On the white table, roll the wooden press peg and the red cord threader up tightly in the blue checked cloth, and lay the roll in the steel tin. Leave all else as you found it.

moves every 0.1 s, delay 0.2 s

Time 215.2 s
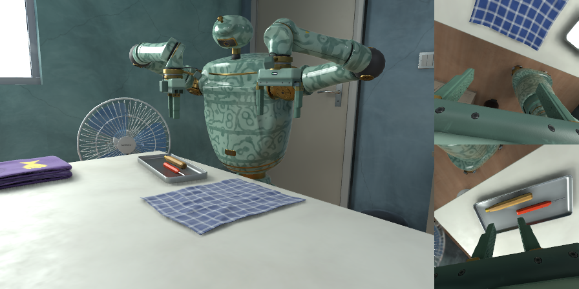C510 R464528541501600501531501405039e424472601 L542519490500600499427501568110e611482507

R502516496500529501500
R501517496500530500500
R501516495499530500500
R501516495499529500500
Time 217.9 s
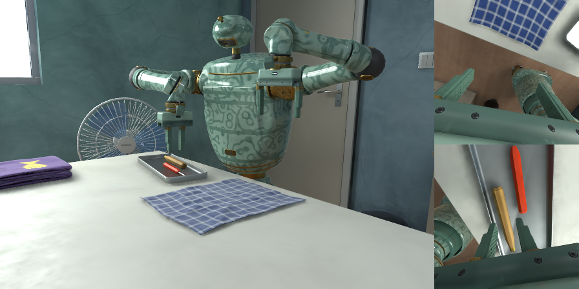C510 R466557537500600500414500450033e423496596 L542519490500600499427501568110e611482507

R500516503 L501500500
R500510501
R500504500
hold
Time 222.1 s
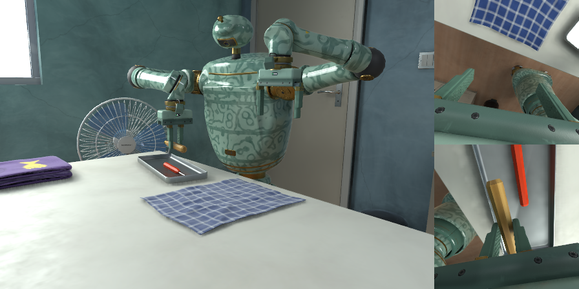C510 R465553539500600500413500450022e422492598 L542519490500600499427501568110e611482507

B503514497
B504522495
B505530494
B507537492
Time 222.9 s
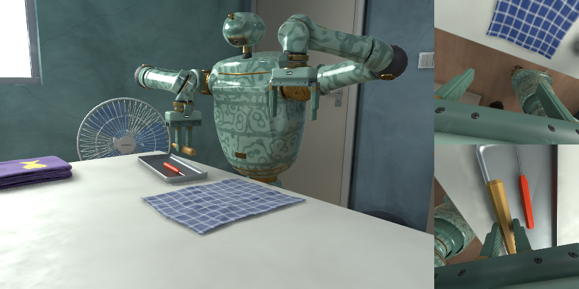C510 R476553523500600500412500453022e435492583 L552519471500600499429501570110e621482486

B512561487
B513565486
B513566486
B513567486
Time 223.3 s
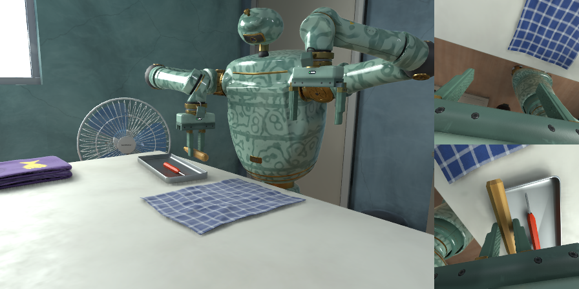C510 R486553507500600500410500456022e445492570 L560519452500600499431501573110e628482468

B513567486
B512565486
B512564487
B511561488
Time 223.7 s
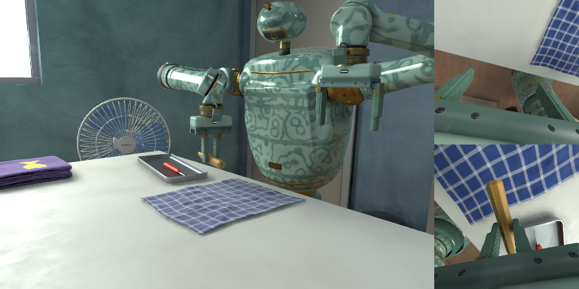C510 R499553483500600500408500461022e463492546 L570520425500600499435501576110e640482434

B511557488
B510552489
B509546490
B507539492
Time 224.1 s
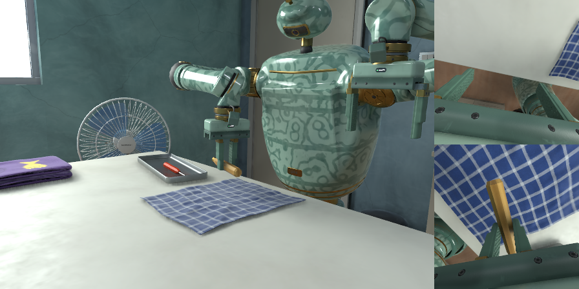C510 R508553466500600500407500464022e472492532 L577520406500600499437501578110e647482416

B506533493
B505527494
B503519496
B502511498
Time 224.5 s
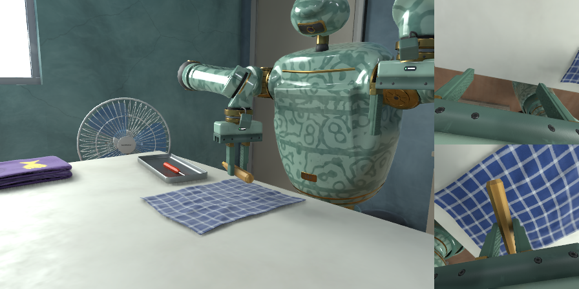C510 R514553454500600500406500466022e480492520 L581520392500600499439501579110e652482399

hold
hold
hold
hold
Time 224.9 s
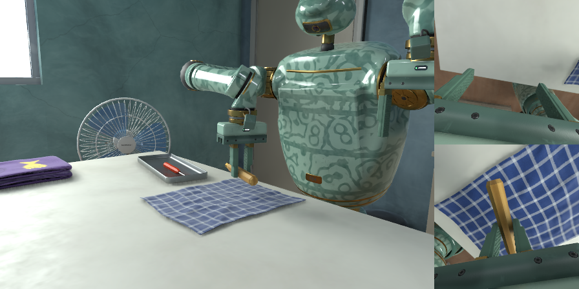C510 R515553451500600500406500466022e483492516 L582519389500600499440501580110e653482393

hold
hold
R501502503500497500500
R502505506500494500500
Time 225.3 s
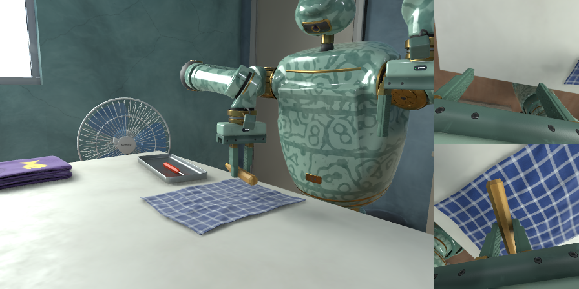C510 R515553451500600500406500466022e483492516 L582519389500600499440501580110e653482393

R503510511500490500500
R503514515500487500500
R504517517500485500500
R504518516500485500500
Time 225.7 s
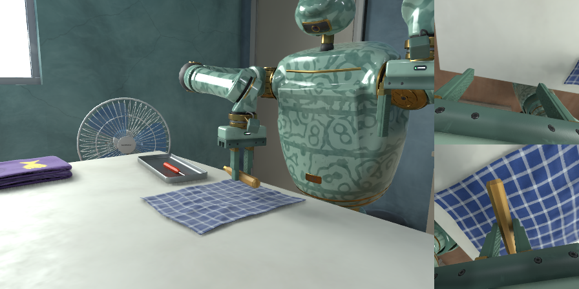C510 R516556454500600500410500456022e482493517 L582520389500600499440501580110e653482393

R503518512500489500500
R502516507500493500500
R501513504
R501508502
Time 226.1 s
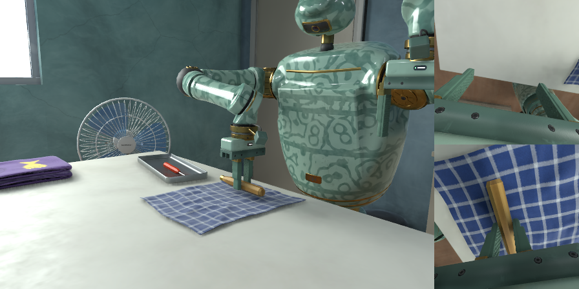C510 R517565460500600500420500439022e480497521 L582519389500600499440501580110e653482393

R500503501
R500501500500500500510
R500500500500500500508
hold
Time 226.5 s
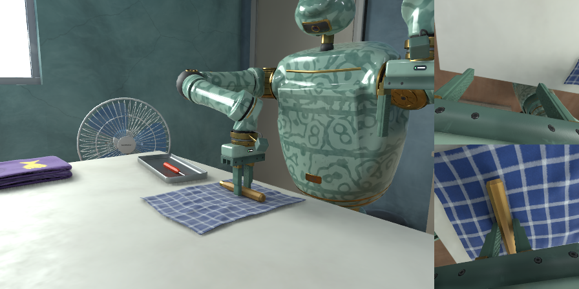C510 R517567460500600500421500439032e479498521 L582519389500600499440501580110e653482393

hold
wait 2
R500493501
R499486502
R493479508
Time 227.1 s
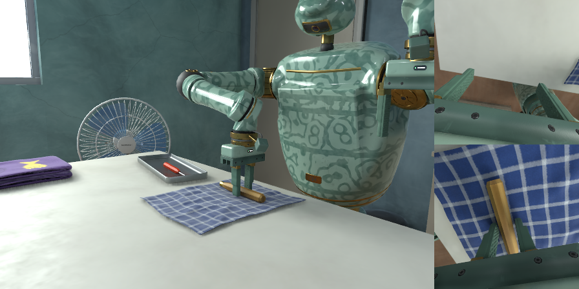C510 R517567460500600500421500439030e479498521 L582520389500600499440501580110e653482393

R487475515
R479475524
R473479531500501500504
R468485535
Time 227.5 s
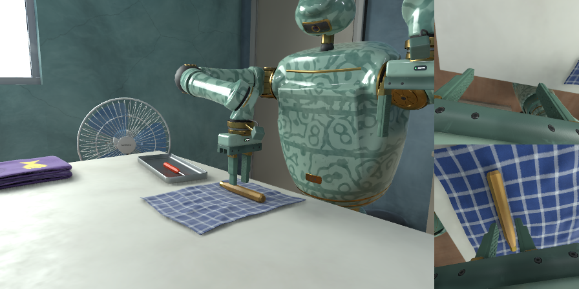C510 R514559463500600500421500439030e477493525 L582520389500600499440501580110e653482393

R467491537501502499500
R466495538501503499500
R466497538500504500500
R466498538500504501500
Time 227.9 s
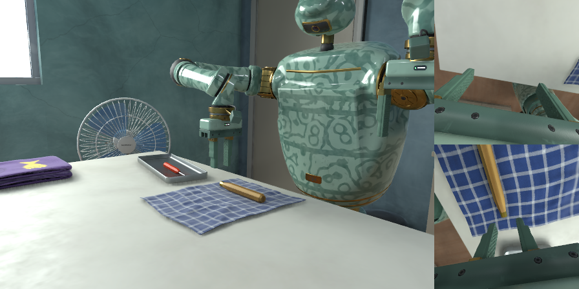C510 R499552479500600500420500441034e471488549 L582520389500600499440501580110e653482393

R465498539501503500500
R466497538501503500500
R466497538501504500500
R467498537501504501500
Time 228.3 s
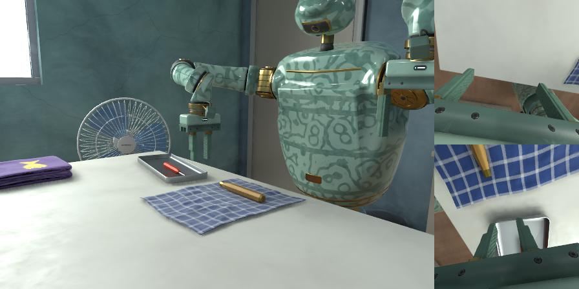C510 R485551496501600500417500445034e471487569 L582519389500600499440501580110e653482393

R470498534500503501500
R477498526500502500500
R484498517
R493500508501501500500
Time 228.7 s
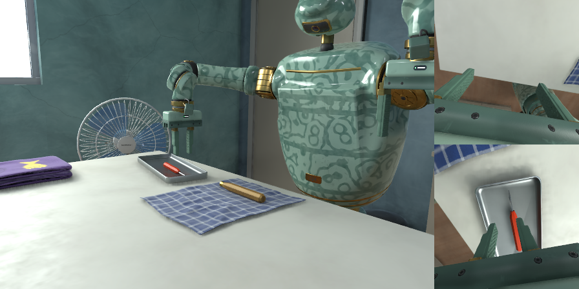C510 R473551509500600499414500449034e473488582 L582519389500600499440501580110e653482393

R498500502
hold
hold
R498505504500500501497
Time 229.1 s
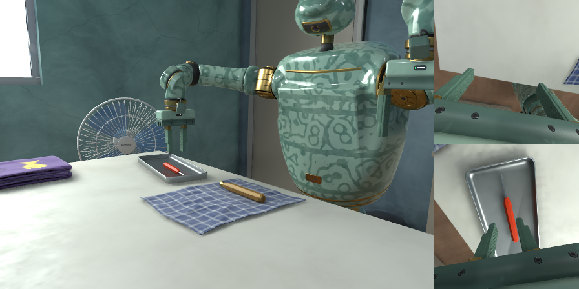C510 R468550514501600500413500450034e474488586 L582519389500600499440501580110e653482393

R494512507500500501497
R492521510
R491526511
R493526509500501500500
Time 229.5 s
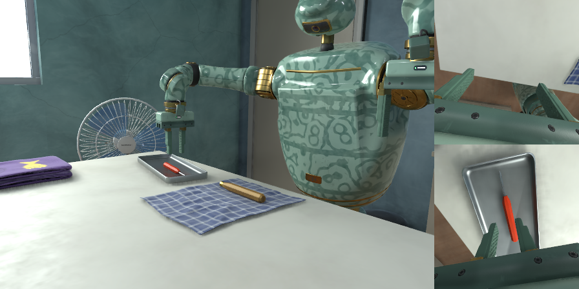C510 R467553515500600500413500450031e475489587 L582519389500600499440501580110e653482393

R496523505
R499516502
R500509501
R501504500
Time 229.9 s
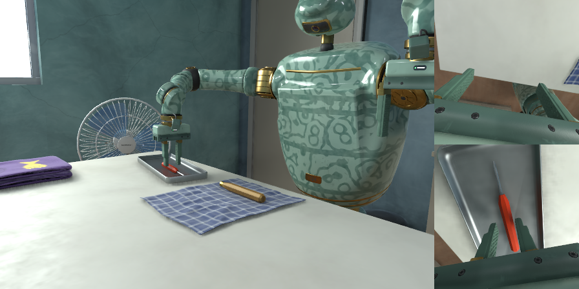C510 R464564518500600500413500451031e475494589 L582519389500600499440501580110e653482393

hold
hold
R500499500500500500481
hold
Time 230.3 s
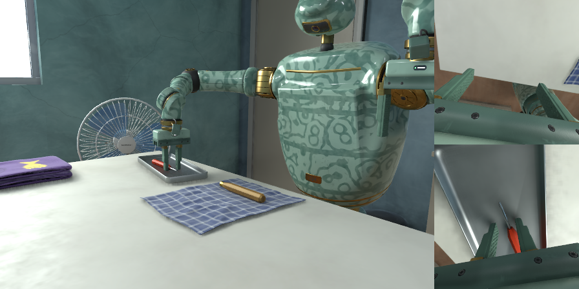C510 R464566518500600500413500451031e475495589 L582519389500600499440501580110e653482393

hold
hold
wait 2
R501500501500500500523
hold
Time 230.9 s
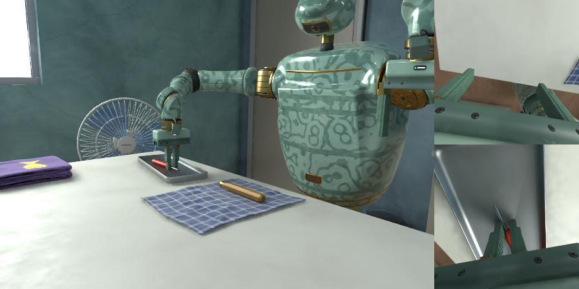C510 R464566518500600500413500451013e475495589 L582519389500600499440501580110e653482393

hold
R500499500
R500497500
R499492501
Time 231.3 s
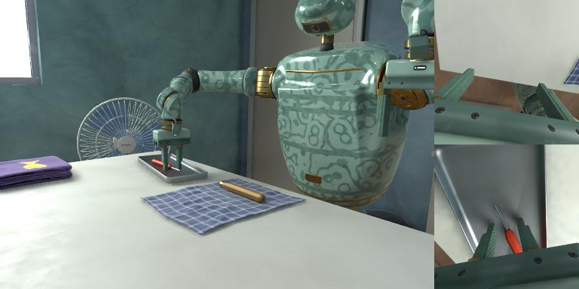C510 R464566519500600500413500451036e475495589 L582519389500600499440501580110e653482393

R496488505500498500500
R492486512500495500500
R486488519500492500500
R481492526500490500500
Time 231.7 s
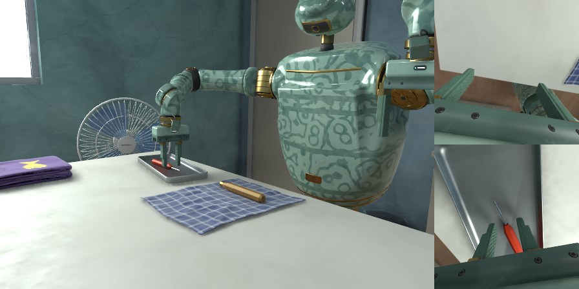C510 R463563520500600500414500449036e475494590 L582519389500600499440501580110e653482393

R481495525500491500500
R486498519500493500500
R492499511500496500500
hold
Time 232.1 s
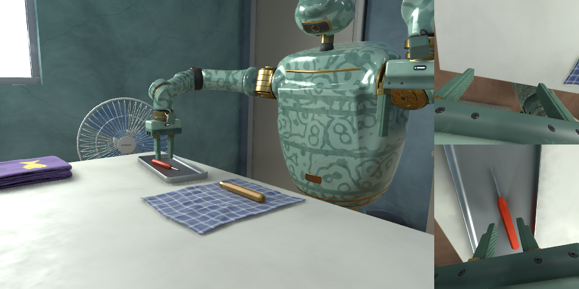C510 R455560530500600500421500438036e479493597 L582519389500600499440501580110e653482393

hold
hold
hold
hold
hold
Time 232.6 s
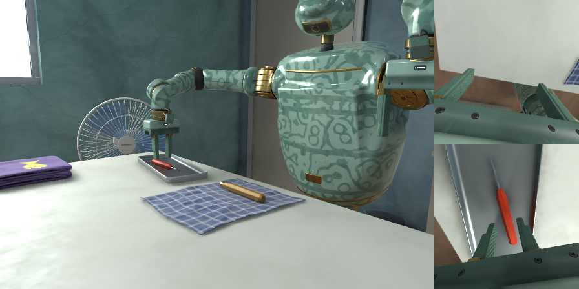C510 R454560531500600500423500437036e480493599 L582519389500600499440501580110e653482393

hold
R500503500500499500494
R500507500
R500511501
R500512501
R499511501500499500500
R499508501
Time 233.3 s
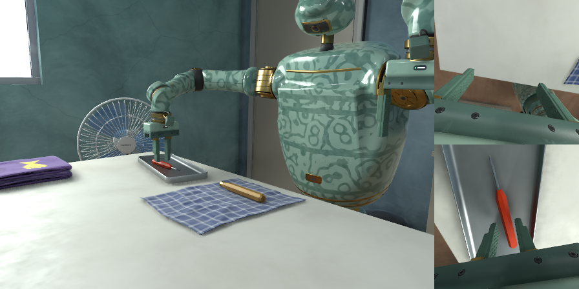C510 R454563531500600500423500436030e480494598 L582519389500600499440501580110e653482393

R500504500
hold
hold
R500500501500500500482
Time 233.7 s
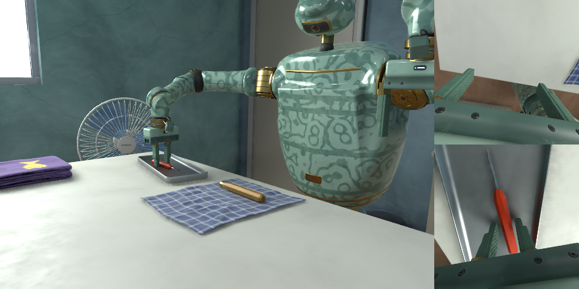C510 R454566531500600500424500435030e479495598 L582519389500600499440501580110e653482393

hold
hold
hold
R500500500500500500494
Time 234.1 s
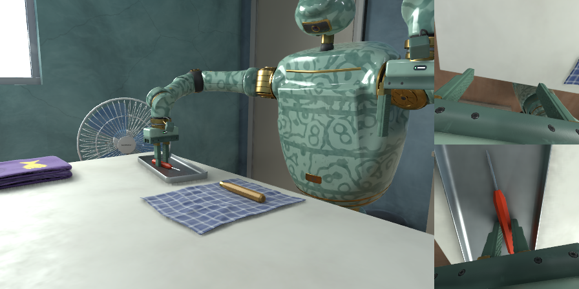C510 R454566532500600500424500435017e479495598 L582519389500600499440501580110e653482393

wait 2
R501494500 L499501503500503500460
R502488499 L497502506500507500460
R505480495 L494504510500511500460
R511475490 L491507513500515500460
R521478481 L490509515500518500460e490500496
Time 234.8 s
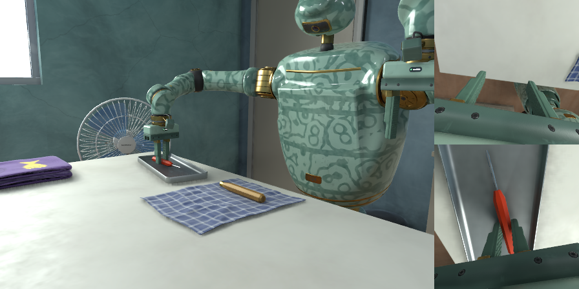C510 R454563531500600500424500435017e480494598 L581520391500600499445501584069e653482393

R529484473500501500500e492490484 L489508517500520501500e491500496
R535492468 L489508517500520501500e490500496
R538498466 L489508517500520500500
R539502465 L489509517500520500500
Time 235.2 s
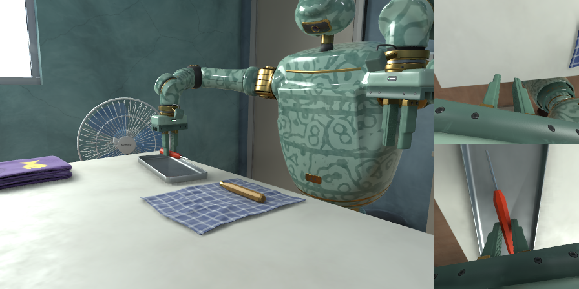C510 R466555520500600500423500436017e476490591 L576524398500600499474501596022e648481391

R538502464499501500500 L489509517501520501500
R539501464 L489509517501520501500
R540501464500501499500 L489508516500519500500
R539502465500501499500 L489508516500519500500
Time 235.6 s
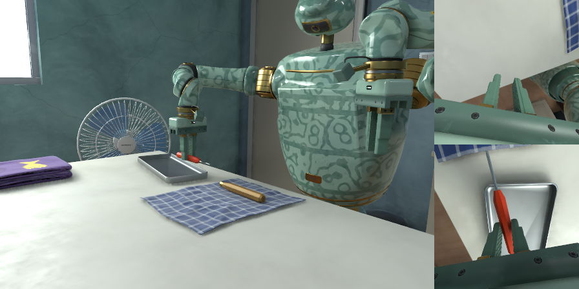C510 R480556507499600500423500436017e473490580 L572528405500600500500500600022e644481390

R538502465 L489508517500520500500
R539502464499501500500 L489508517500520501500
R539501463 L489509517500520501500
R538502465499501500500 L489509517501519500500
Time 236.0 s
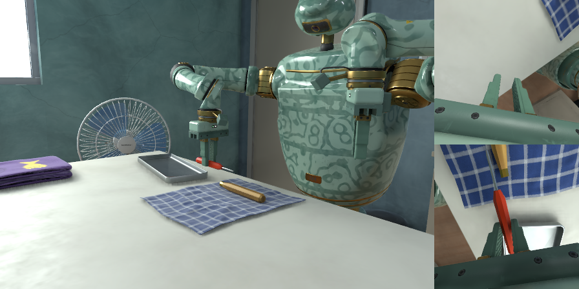C510 R499556490500600501422500438017e470491555 L566532413500600499532501595022e635480388

R537504465 L489509517501520500500
R534509469 L489508517500520501500
R529513473 L490508516500519501500
R521517480 L489508517500519500500
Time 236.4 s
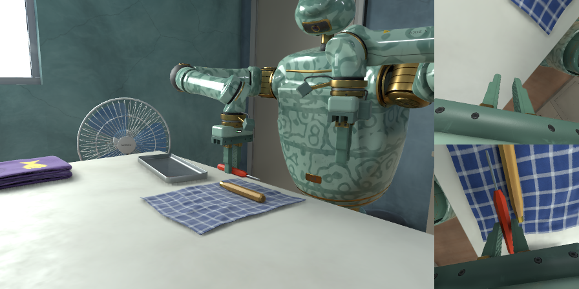C510 R515559475500600501421500438017e474494534 L562536420500600500559500581022e627481387

R513519488 L490507515500517500500
R506515495 L493505512500513500500
R502509499 L496503508500508501500
R501504500 L498502504500504501500
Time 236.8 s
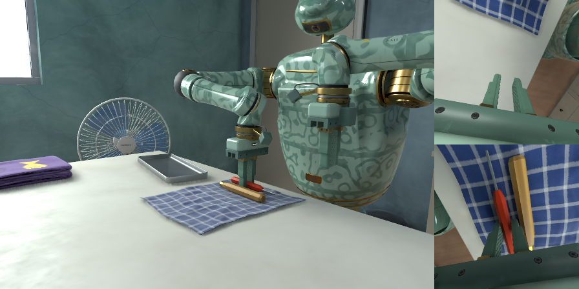C510 R521566469500600500421500438017e477499526 L557540426500600500577500564022e619482386

R500501500500501500510
R500500500500500500508
R500499501500500500500
hold
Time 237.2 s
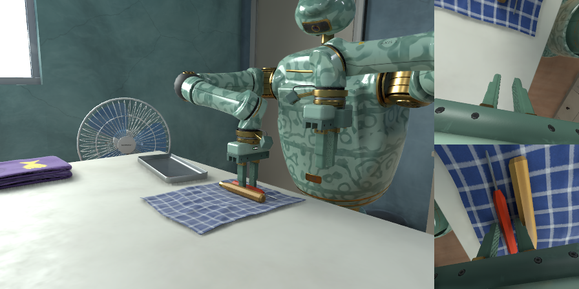C510 R521567469500600500421500439027e477500525 L557540427500600500579501561022e618482386

hold
R500500500
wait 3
R500493502 L499502506
R500486505 L496506512
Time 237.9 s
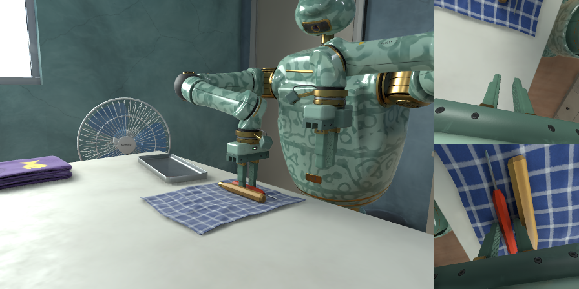C510 R521567469500600500421500439025e477500526 L557540427500600500579501561022e618482386

R500480510 L492512521
R501479515500500500497 L490517529
R500484520 L488522534e461503506
R500491524 L487525536
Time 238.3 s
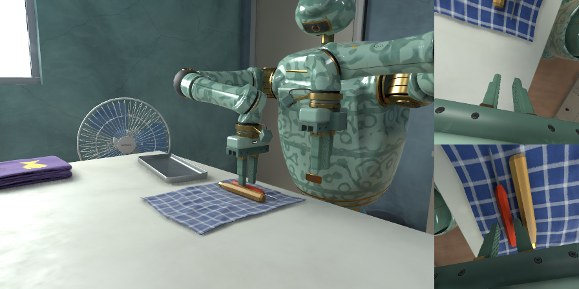C510 R521562471500600500421500439025e476497527 L555543432500600500579500561022e612482387

R500498526 L487526537
R500503526 L488526535
R501510525 L490525530501500500500
R501515521 L492522523
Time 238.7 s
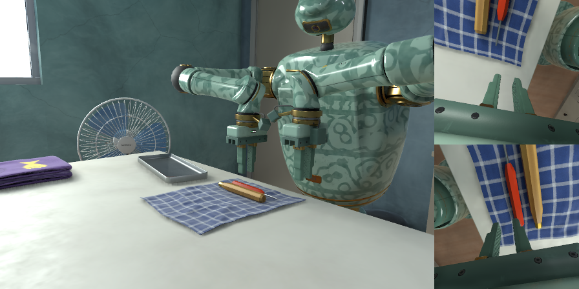C510 R521558480500600500421499439022e473494535 L550554446500600499579500561022e594485390

R501515514 L495517514
R500511507 L498511507
L499505502
R500501501
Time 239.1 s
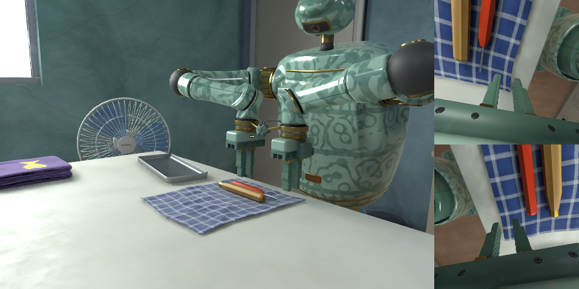C510 R521563489500600500421500439022e472497541 L546563457500600500579500561022e582491395

hold
hold
R500503500 L501504501
R499507499 L501508501
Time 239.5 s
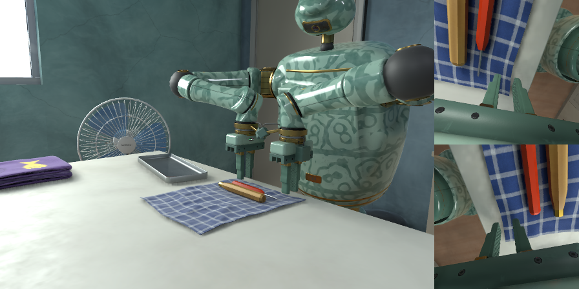C510 R521565490500600500421500439022e471498542 L546565457500600500579500561022e581492396

R499509499 L500509501
R500508500 L500508501
R501505501
hold
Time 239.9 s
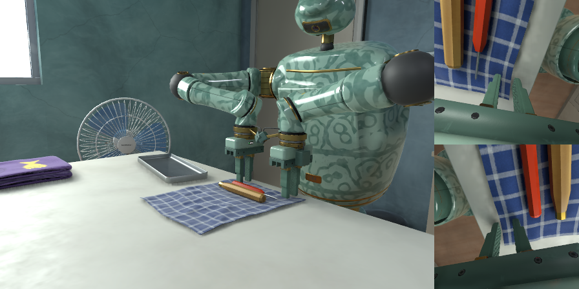C510 R520568489500600500421500439022e472500542 L546568457500600500579500561022e581495396

hold
hold
R500502500 L500501500
R500502500500500499492 L500502500500500500494
R499502499 L499502499
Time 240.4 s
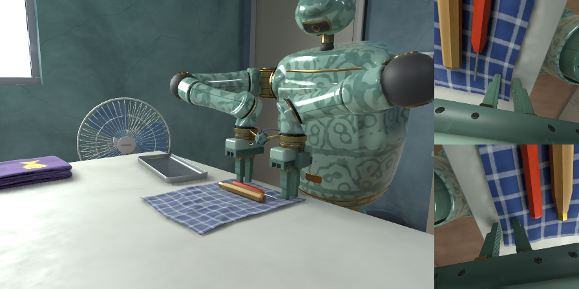C510 R520568489499600500421499439023e472500542 L546568457500600500579500561022e581495396

R499502499501500500496 L499502499500500499494
R498502498 L498502498
R498502498500500500495 L498502498500500500495
R497502498500500499495 L497502497500500500495
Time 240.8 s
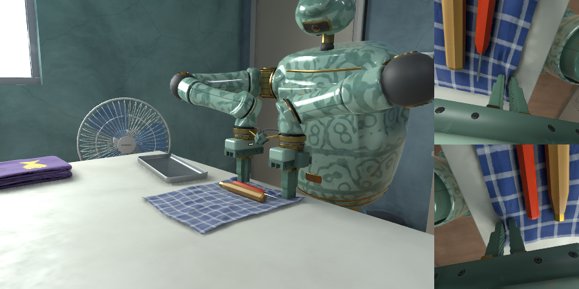C510 R520568489499600500421500439010e472500542 L545568457500600500579500561010e581495396

R497502498
R498502499500500500500 L498502498
hold
R499502500
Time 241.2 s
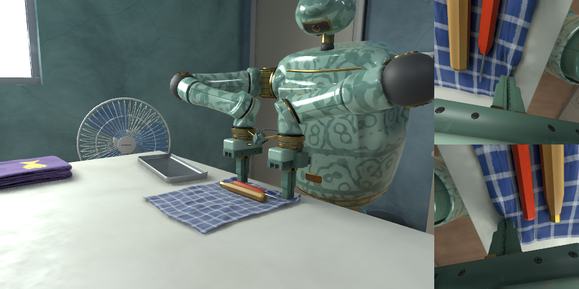C510 R519568488500600500421500439003e472500542 L545568456500600500579500561003e581495396

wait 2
R499498499 L499497499
R498493498 L498492498
R496486496 L495485497
R493480494 L492480494
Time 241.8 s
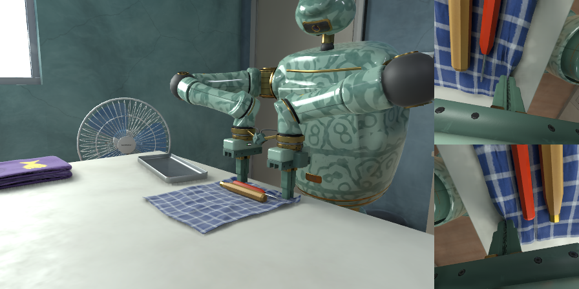C510 R519568488500600500421500439003e471499542 L544568456500600500579500561003e581494396

R487480489 L486481489
R481485486 L480485484
R478491484 L477491482
R478497483 L477497481
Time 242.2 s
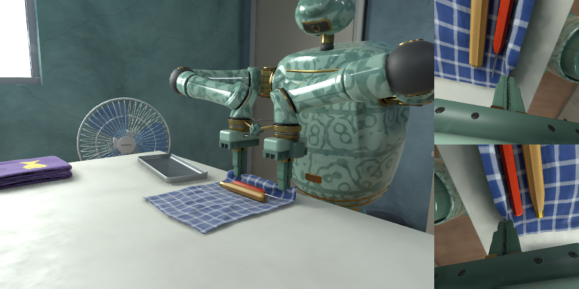C510 R515561485500600500421500439003e471495542 L540561453500600500579500561003e582490396

R480503484 L479503483
R483506487 L483506486
R489506492 L488506491
R494505495500500501509 L493505495500500501509
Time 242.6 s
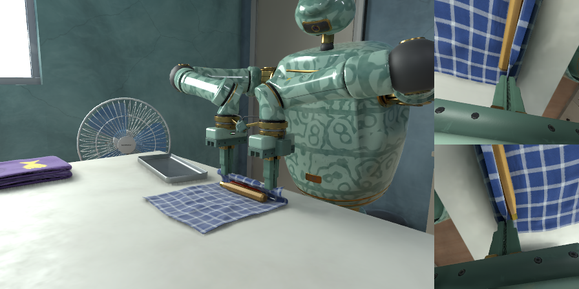C510 R506559478500600500421500439003e472493541 L531559446501600500579499561003e582490396

hold
hold
hold
hold
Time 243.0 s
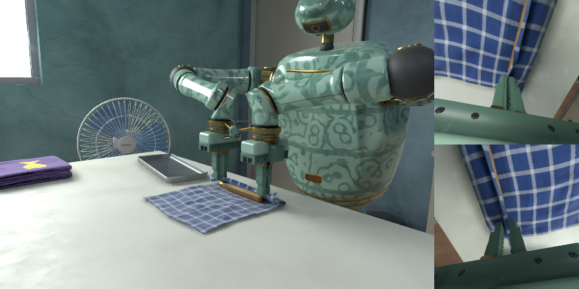C510 R503562475500600500421500439012e472494540 L527562443500600501579500561003e581492396

hold
R500500500 L500500500
R497500498 L497500497
R493501495 L493501494
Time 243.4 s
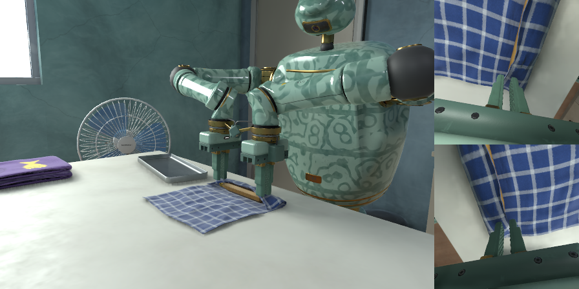C510 R503562475500600500421500439012e472494540 L527562443500600500579500561012e581492396

R487500490 L488501490
R483499487 L484500487
R484498488 L485498488
R489498491 L489497491
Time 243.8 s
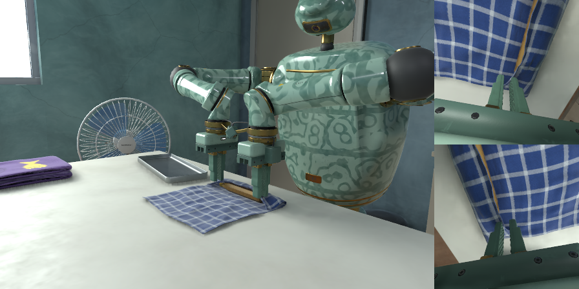C510 R500562473500600500421500439012e472494539 L524562441500600500579500561012e581493396

R494498495 L494498495
L498499499
hold
hold
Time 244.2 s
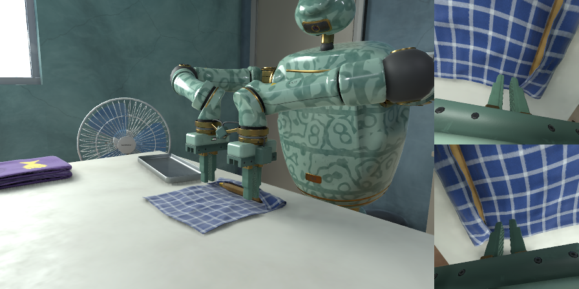C510 R494561469500600500421500439012e473494537 L519561436500600501579500561012e579494397

hold
hold
R495499497 L496499495
R488499493 L490499489
R480499489 L481499482
